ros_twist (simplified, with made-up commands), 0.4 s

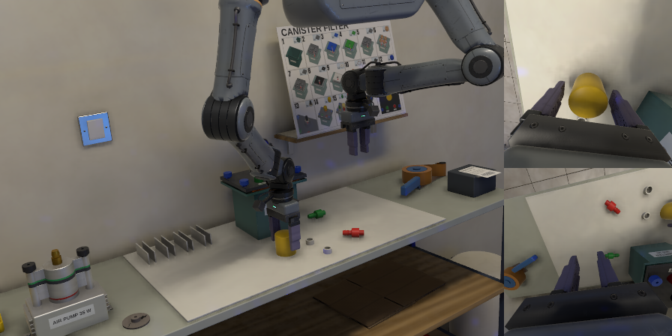R 210 -190 238, 0 0 -100, -1 100 0, 34. L 181 120 43, -1 0 -100, 100 1 -1, 82. Base. Camera -977 865 651, 84 -48 -27, -52 -85 -9

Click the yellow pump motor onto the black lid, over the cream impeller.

right_twist: {linear: {x: 0.000, y: 0.000, z: 0.000}, angular: {x: 0.00, y: 0.00, z: 0.00}}
right_gripper: {position: 0.034}
left_twist: {linear: {x: -0.001, y: 0.002, z: -0.001}, angular: {x: 0.01, y: -0.02, z: 0.00}}
left_gripper: {position: 0.045}
cmd_vel: {linear: {x: 0.000, y: 0.000}, angular: {z: 0.000}}
